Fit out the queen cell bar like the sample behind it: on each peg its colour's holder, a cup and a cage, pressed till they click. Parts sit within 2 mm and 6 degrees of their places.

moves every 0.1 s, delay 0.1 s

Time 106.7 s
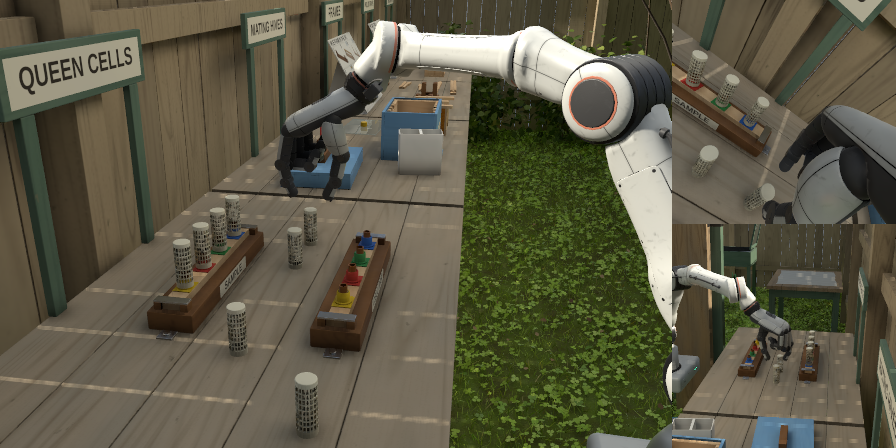C521 R485597528496600500402496519026t521533676i522600678m509561605r486557594l469555584e584541444

R501507499t501505500i500495500
R501514499
R501518499t500504500i500495500
R500516500t500503500i500495500
R501513499t500503500i500495500
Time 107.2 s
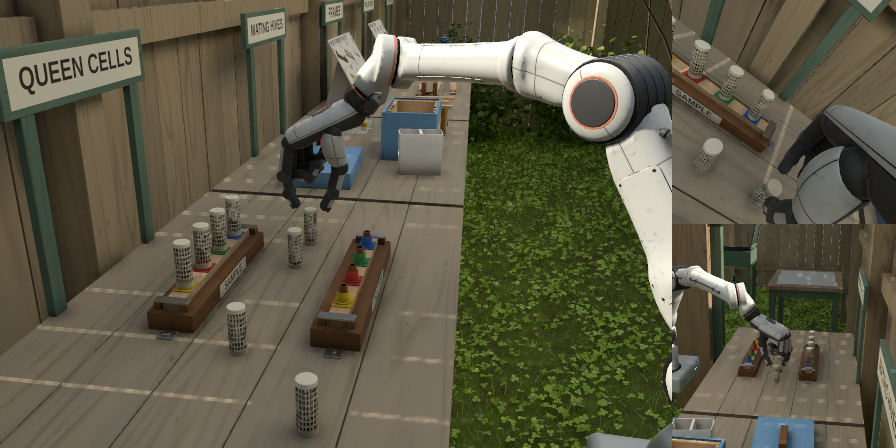C521 R485605528496600500402496519018t521538676i522595678m509561605r486557594l469555584e584541444

R501509499t500503500i500495500
R501505499t500504500i500495500
R501502500t500504500i500495500
R501500499t500504500i500494500
Rt499504500i500494500
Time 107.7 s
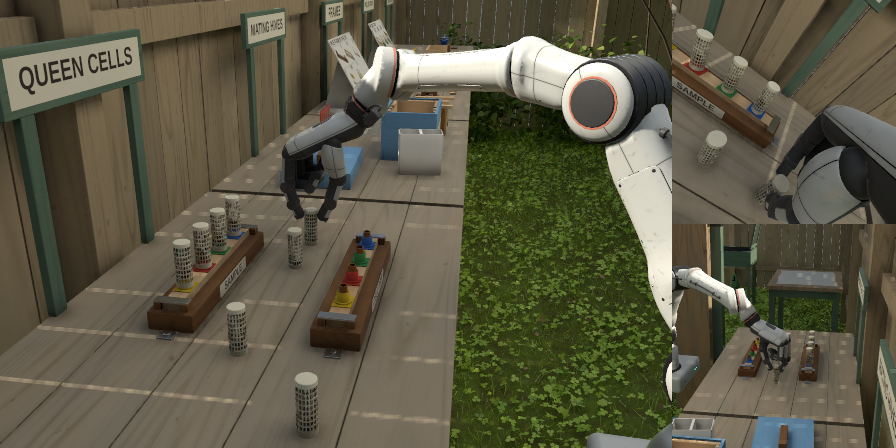C521 R485608528496600500402496519010t522543677i522587679m509561606r486557594l469555584e584541444

Rt500501500i500498499
Rt501505499i501495498m500500497r500500498l501501498
Rt501506498i501494498m500499495r500500496l501501496
Rt501508498i501494498m500499495r500500496
Rm500500495r500500496l501501496
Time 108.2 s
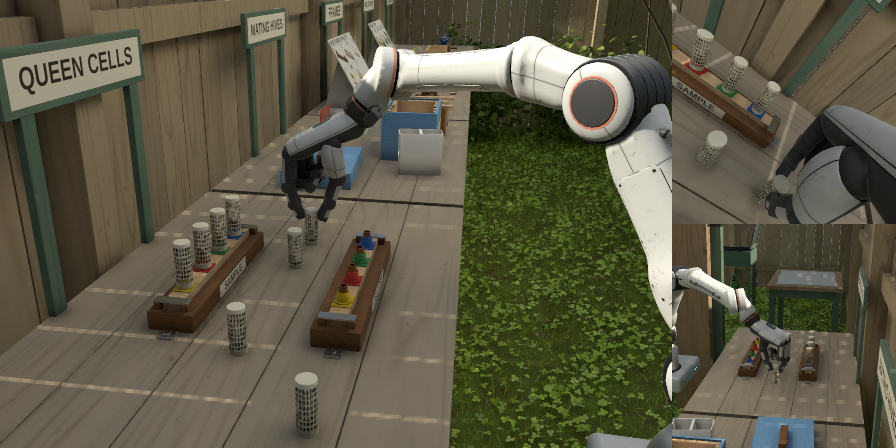C521 R485608528496600500402496519008t521544677i522585678m509561602r486557591l470556581e584541444

Rm500500495r500500496l501501497
Rt501506499m500500496r500501496l500501497
R501495499m500500496r500501496l500501497
R502490498m500500496r500501496l500501497
R505481494
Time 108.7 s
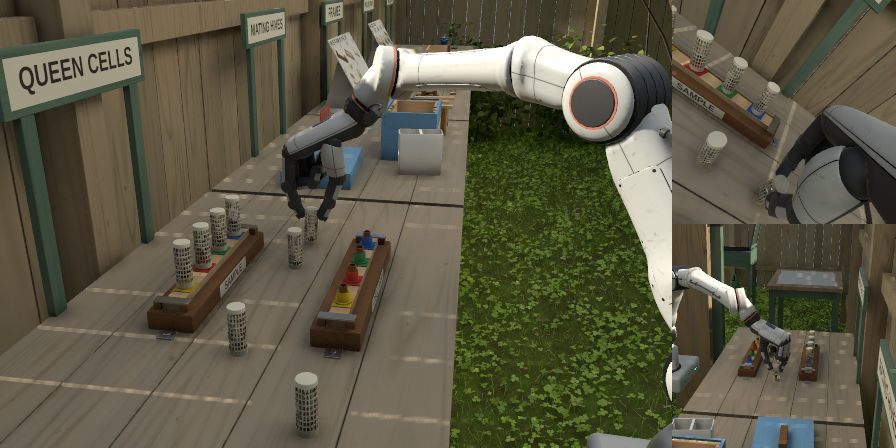C521 R486607527496600500402496519008t522544677i522585678m509562595r486558585l470558576e584541444

R511473488t501507498m500501497r499502498l500501498
R521466477
R529466468
R535468460
R537474459
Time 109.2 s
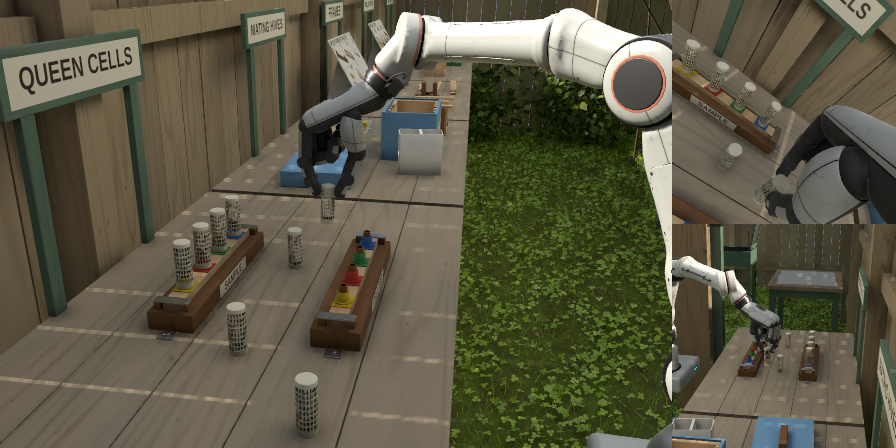C521 R496592517495600501402495519008t522544676i522586678m509563592r486560582l469559574e592534434

R534483463
R528492470
R519499479
R511502487
R505503494
